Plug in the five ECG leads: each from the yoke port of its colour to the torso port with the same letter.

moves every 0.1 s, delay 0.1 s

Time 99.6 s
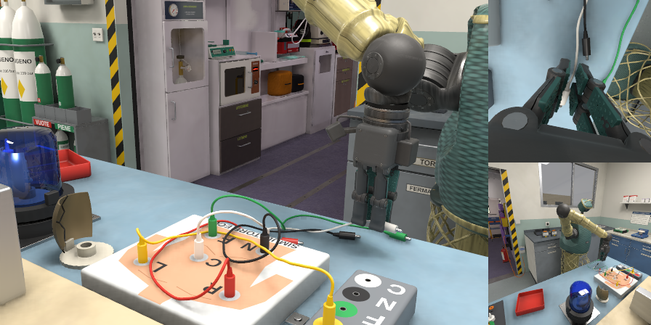C517 R549568426489599507554500584011e506454516

R498476493506485511500
R498478492505485511500
R498480490504485511500
R499482489504485511500
R498484490503485511500
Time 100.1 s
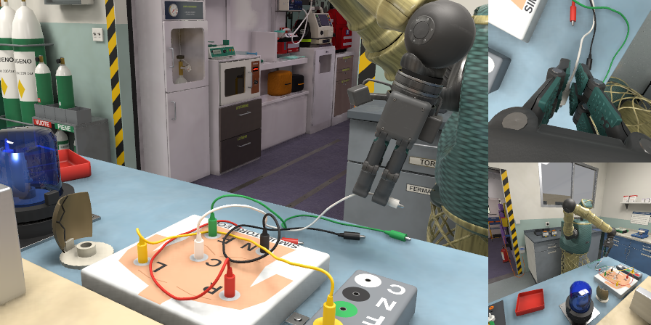C517 R548558422469594510532500595011e517445509

R498485489502484511500e515489491
R498486489502484511500
R497487488502485511500
R497487487501485512500
R498487486500485512500
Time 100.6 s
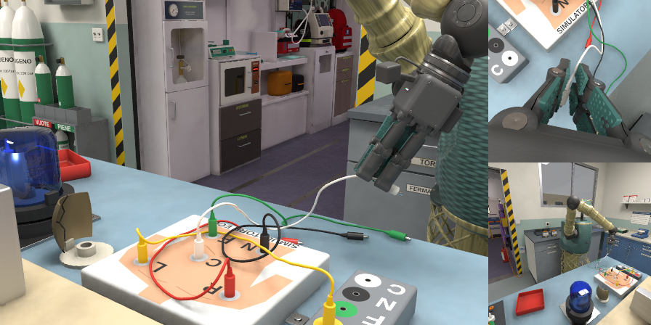C517 R546550416449586502504499600011e526439504

R498489485499486513500e515491493
R497490484498487513500
R497492482497487514500
R497493482497488515500
R498495481496490516500
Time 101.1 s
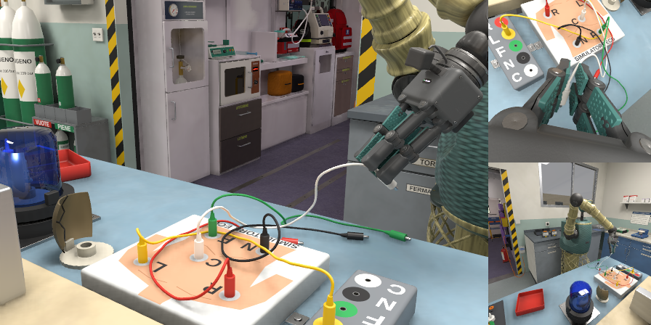C517 R545545407431571485478500598011e536434499

R497497479495492517500e524495475
R496500479495495518500e526498468
R497504479494497518500e529501463
R498508480494498518500e531506459
R498511482494498518500e532510456
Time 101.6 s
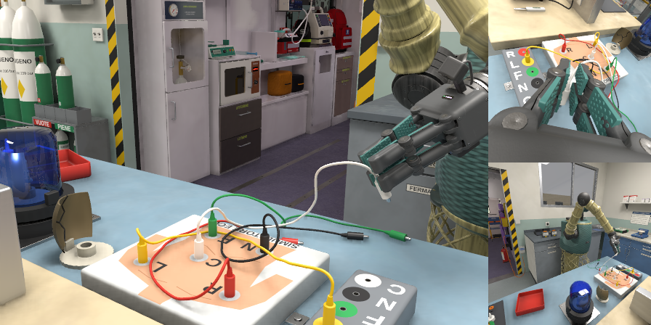C517 R543545396415544471468500595011e550434482

R497515485493498518500e531514453
R498518487493497518500e530519452
R499522489493496517500e527524453
R500524492494494516500e524528456
R500525495495494513500e518527463
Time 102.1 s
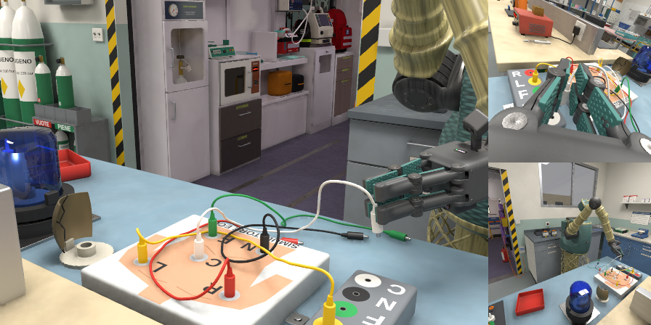C517 R542554389408511463462500593011e565444458

R500523497496495508500e511524472
R500515499e505514484
R500505500500499501500e501505495
hold
hold
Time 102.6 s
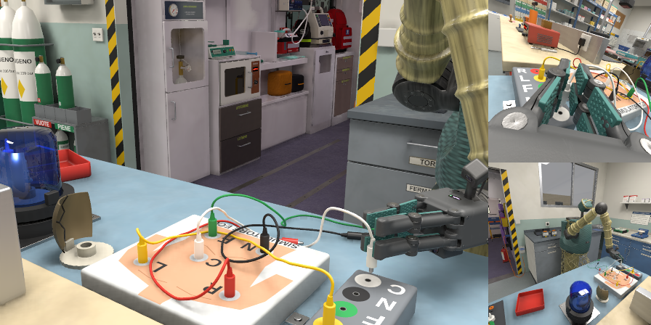C517 R542562387410500457457500590011e568451450

hold
R500504502
R499507503
R499508502
R500507500500501500500
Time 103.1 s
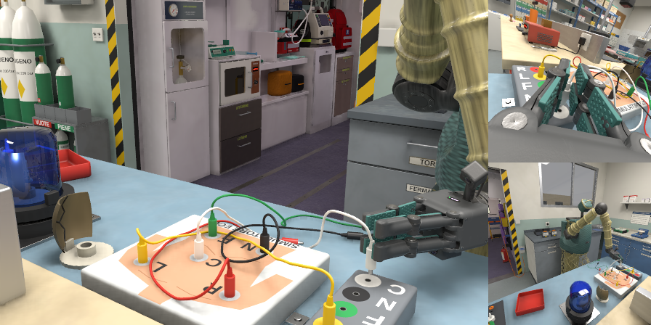C517 R541564388410500457457500590011e568452449

R500506500
R500506500
R500507500
R500509500e497508495
R501511500e496508495
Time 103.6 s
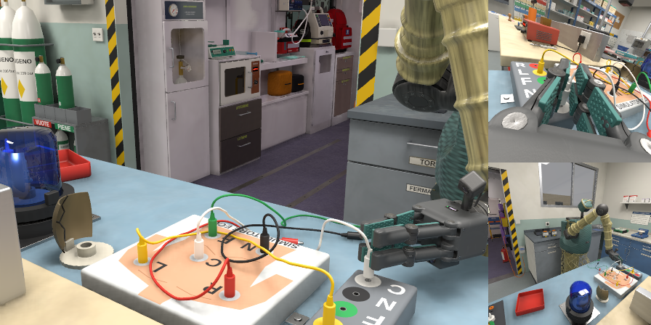C517 R541567388410498457457500591011e568455446

R500513500e497508495
R500512500e498506496
Re497504498
hold
hold
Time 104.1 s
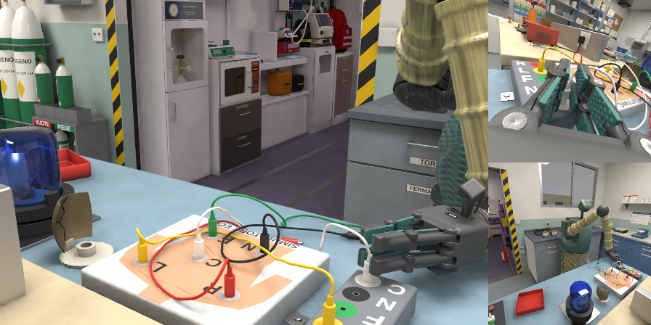C517 R541568388410497457457501590011e568457445

R500503500501500499500
R500499500
R500498500500500500500
hold
hold
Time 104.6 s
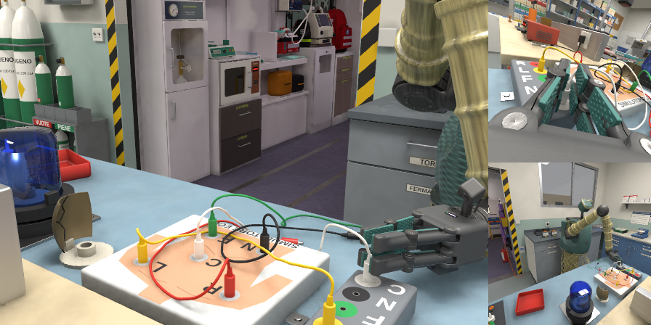C517 R541568388410497457457500590011e569456445

R501498500500500500511
hold
hold
R500500500
R501499501
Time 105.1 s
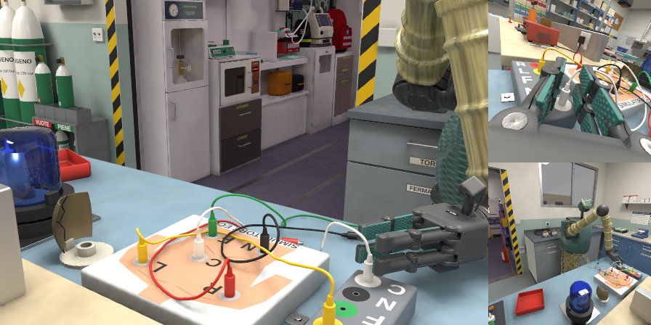C517 R541567388410497457457500590022e569456446

R506490504503500495500e493485516
R510481506505502489500e486472531
R510477508505506487500e486471534
R510480508505511487500e488478528
R509483507505514488500e488484523
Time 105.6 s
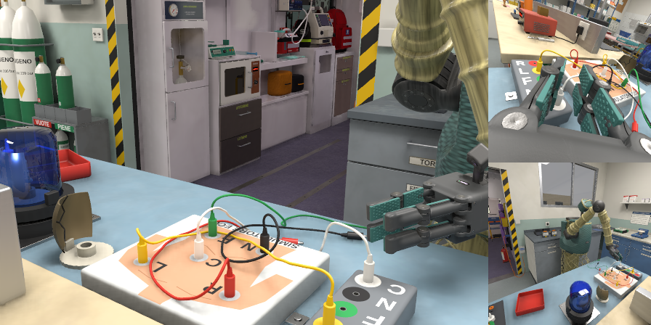C517 R546558392407518468468500595022e564445458

R508484508504514488510e487488520
R506484510503514488500e486491518
R505485510502515488500e485493517
R505487509501515488500e485496515
R505488510501515488500e485497514
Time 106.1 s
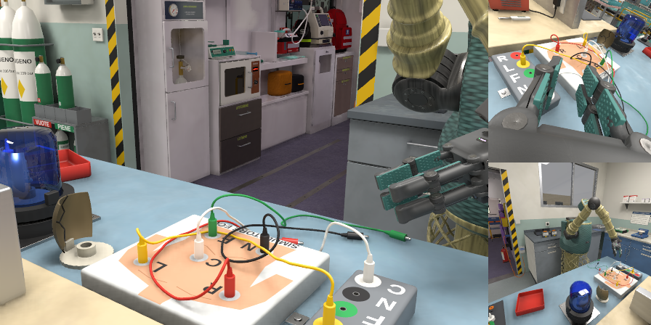C517 R549551396408538492491500600032e556440468

R504489511500515488500e484498514
R504490511500515488500e483499513
R503491510499515488500e483500513
R502491510498515489500e483501513
R501493511498515489500
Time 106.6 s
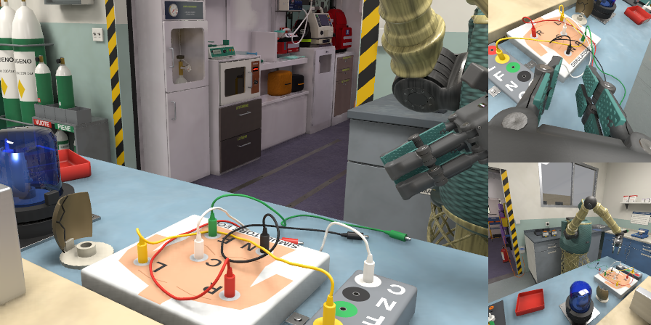C517 R551546402420558515519500598032e547440475

R501493511497515489500
R501495512497516489500
R501496512496516490500
R500497511496515490500e480505514
R499498511495515491500e479505515
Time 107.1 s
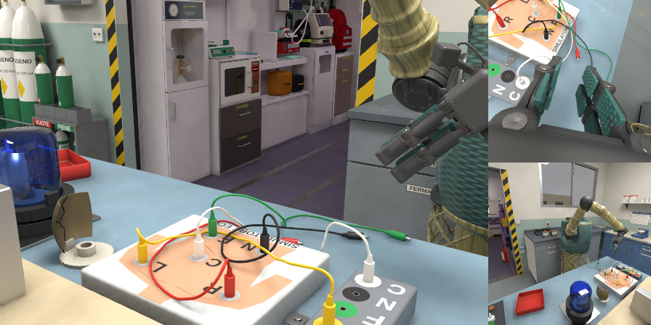C517 R552543409442575532548500588032e538441483

R499499511495516491500e480505517
R499500511494516491500e481504518
R499502511494516491500e481504519
R498503511493516492500e481504519
R498504511493516493500e482505520
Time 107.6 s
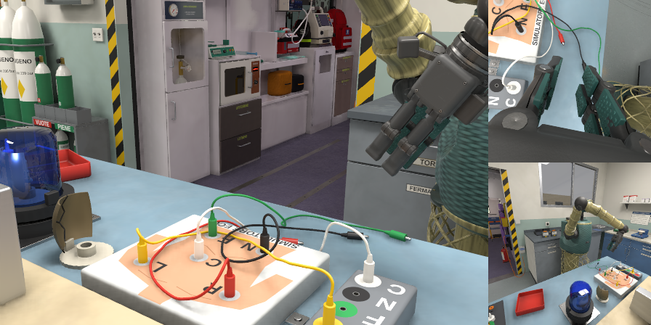C517 R551544415464586536572500570032e527443492

R498505510493516493500e482505521
R498507510493516494500e483506521
R497508510492516494500e483505522
R497509509492516495500e484505523
R497510509492516496500e485505522
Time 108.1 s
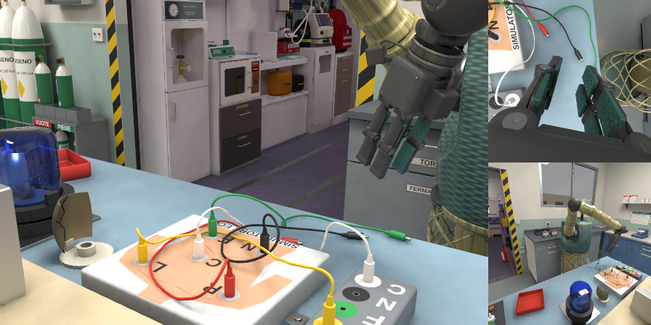C517 R549547419483593532588500548032e519446504

R498512508492516496500e485506522
R497513508491517496500e486505522
R497514508491517497500e488505521
R497515507492517498500e490505520
R497517506492516499500e491505518
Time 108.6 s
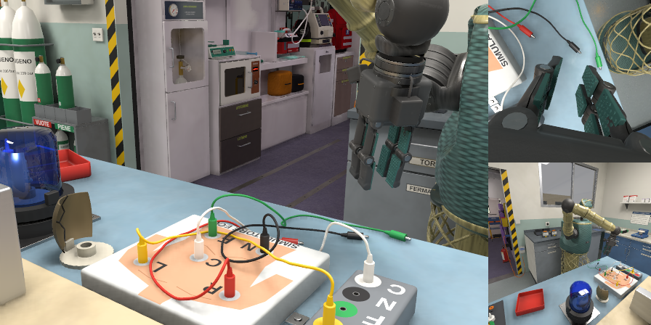C517 R548555424496598520598500519032e512448515

R497518505492516499500
R498520505492517499500
R498522504492517500500
R498523503492517501500
R499523503493516501500e499500504
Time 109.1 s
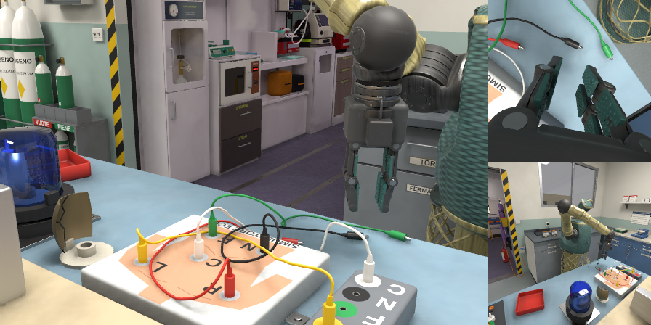C517 R546568426501600505599500485032e510449521

R500524502494513501500e499502498
R500523501496508501500
R500514500
R500504500500501500500
R500500500
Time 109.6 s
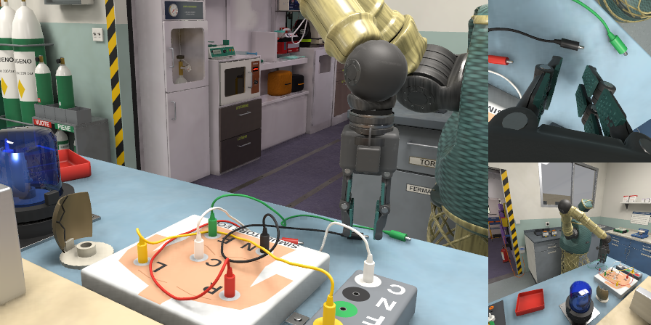C517 R546575427500600500597500474032e510450519

hold
R501500500500498500500
R500500501500492500500
R498500503500486500500
R497500504500482500500e489511508
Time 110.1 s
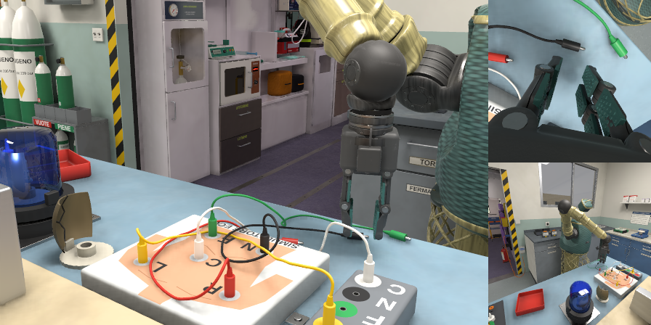C517 R545575427500600500599500485032e508451520

R497500504500481500500e488512509
R497500504500482500500e490510508
R497500504500482500500e492509508
R498500504500481500500e492509507
R498501504500481500500e492509507
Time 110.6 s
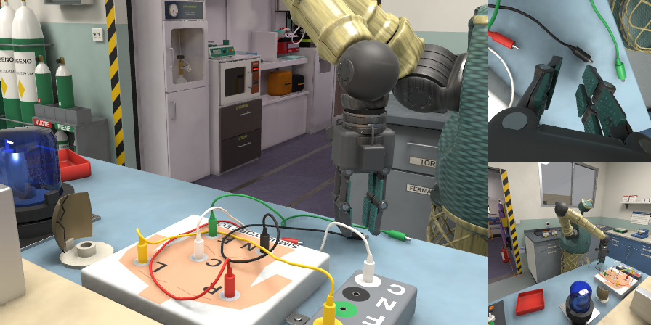C517 R544575430500600500597500523032e503456525

R498501504500482500500e492509507
R498500504500482500500e492509507
R498500503500482500500e492509507
R497500504500482501500
R497501504500482501500
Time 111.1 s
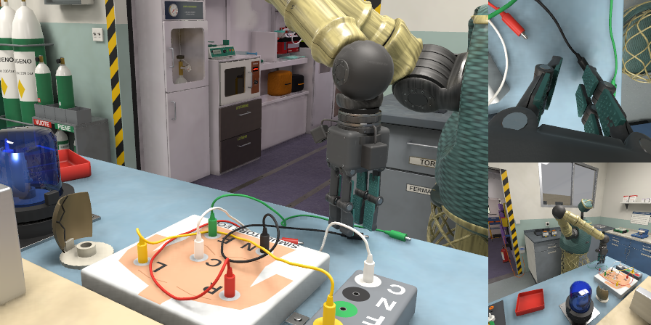C517 R542576432500600500586500551032e499461528

R498500504500481500500
R498500504500481500500e492511508
R498500504500482500500
R498500503500482500500
R497500503500482500500
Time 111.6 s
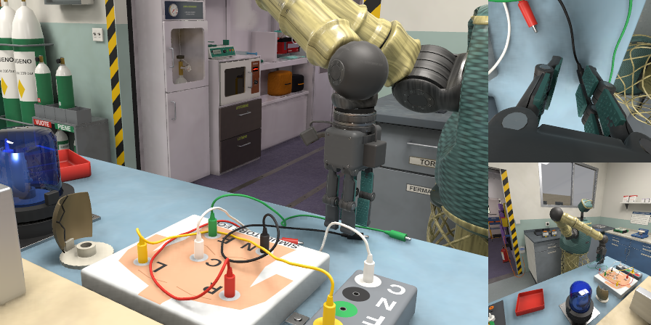C517 R541576434500600500563500578032e496466532

R497500504500482500500
R497500504500482500500e493509507
R498500504500482500500e493510507
R498501503500482500500e495509506
R498501504500482500500
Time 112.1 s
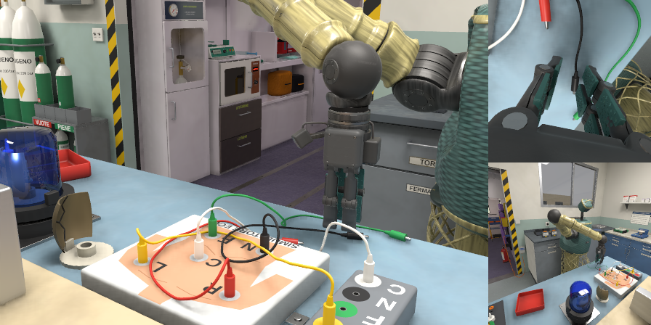C517 R539576436500600500530500595032e493470536

R498500504500483500500
R499500502500489500500
hold
hold
R501499500
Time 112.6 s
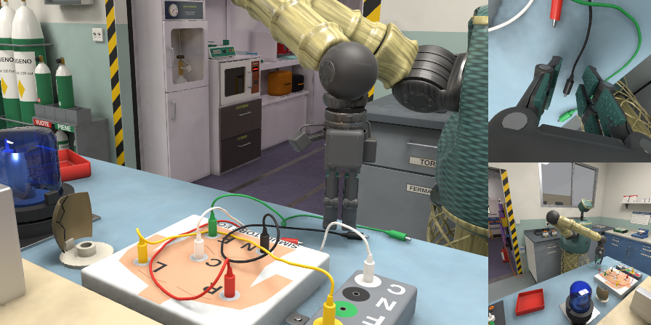C517 R539576437500600500517500598032e492472537

hold
hold
R501506503500500501487
R502512506
R502515505
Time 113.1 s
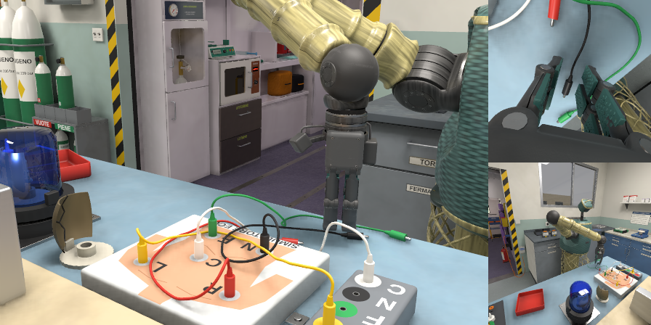C517 R539579438500600500517500598019e491472537

R501514501e495507497
R500511499
R500508500
R501504500
R501502500500500500490
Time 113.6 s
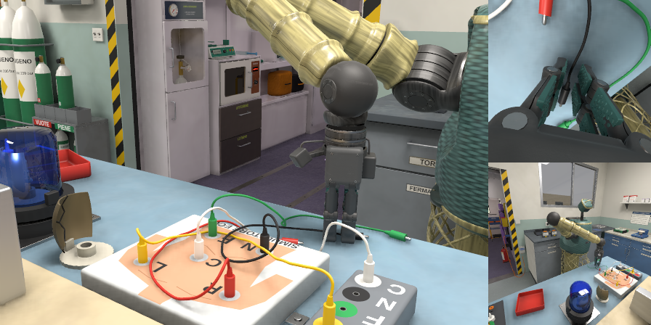C517 R539583438500600500518500598019e490474535

R501502500500500500481
hold
R501502499
hold
R500502500
R500502500
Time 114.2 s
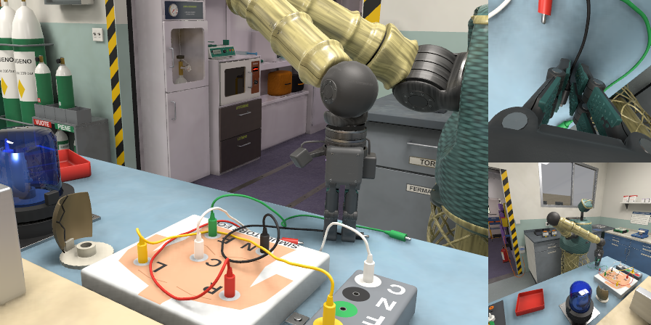C517 R539584438500600500518500598011e490474535

hold
hold
R500488499
R500473497500500502500
R500462493501501509500e515473495
R500460490503502515500e524463480
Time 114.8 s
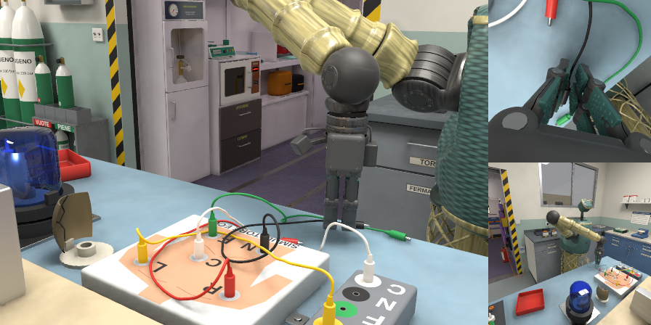C517 R539572437492600501518501598011e493468536

R500462484505502518500e531457470
R499464481505502519500e535458465
R499467478504502519500
R499471475504502518500
R499475472504502518500
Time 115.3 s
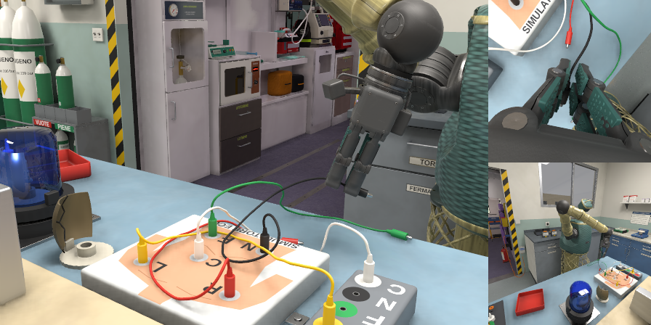C517 R538556427463592508522500598011e512447518

R498477469504502519500e540476454
R498480468504502519500
R498484467504502518500
R499487466505502518500
R499489466505501518500e542496450
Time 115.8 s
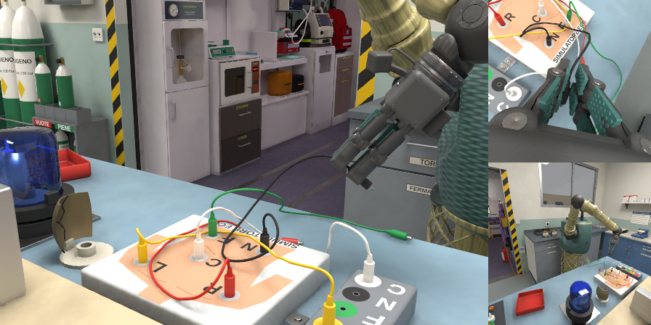C517 R537546410435574517526500597011e534438492

R499493466505501518500e540501450
R498498467505502518500e540506450
R498501468505501519500e540510450
R499504469505501519500e539515452
R499507471505501518500e538519453
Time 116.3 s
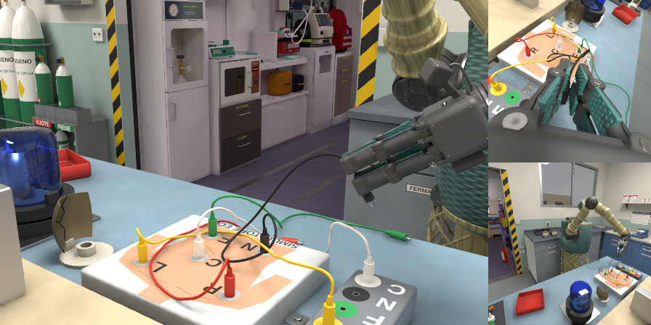C517 R536545392415547525529500596011e556442466

R499511473505502518500e535524454
R498514476506502518500
R499518479506501518500
R500522483506501518500
R500525487506501517500e524538463
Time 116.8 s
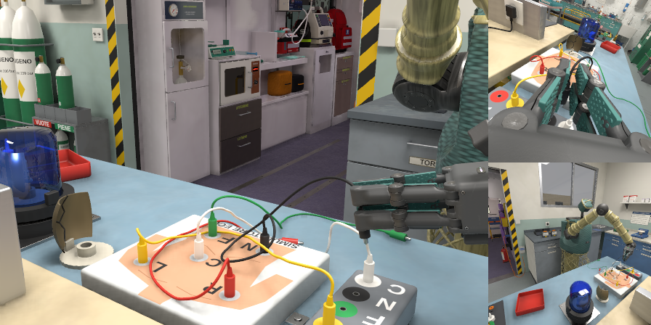C517 R536553380406514532533500595011e574457443

R499527491505501513500e515536471
R499525496503500508500e509529479
R500515499501500504500
hold
R500500501500500500500
